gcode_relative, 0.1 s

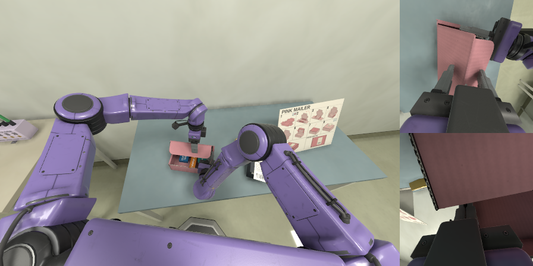R 485 -8 108, 96 -8 -27, 10 99 4, 6. L 479 71 191, -15 0 -99, -99 2 15, 57. Base. Camera 126 8 749, 61 7 -79, 12 -99 0

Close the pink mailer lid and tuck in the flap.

T1 G91 G1 X0.0 Y0.0 Z0.0 A0.0 B0.0 C0.0 S3.7
T2 G91 G1 X0.4 Y-0.3 Z-1.8 A-0.2 B-2.9 C0.5 S52.5
